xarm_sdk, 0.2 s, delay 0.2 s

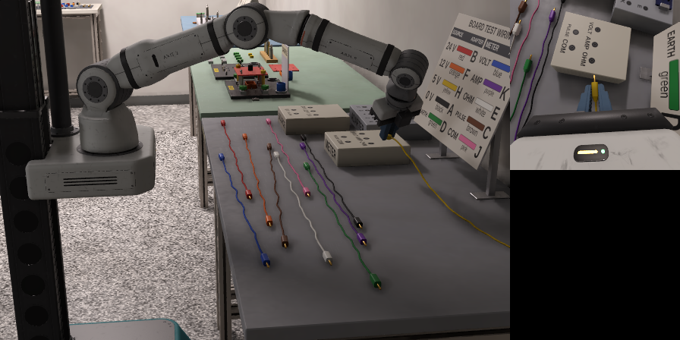R 741 -137 99, -1 58 -81, 96 24 16, 11. Base. Camera 218 -1826 590, 11 94 -32, 99 -12 -1
arm.set_servo_cartesian([740.9, -137.4, 99.0, 168.7, -34.1, 110.5])
arm.set_gripper_position(88)
base.move(0.0, 0.0, 0.0)

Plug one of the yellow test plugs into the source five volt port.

arm.set_servo_cartesian([724.9, -83.4, 148.2, 163.7, -19.8, 122.4])
arm.set_gripper_position(3)
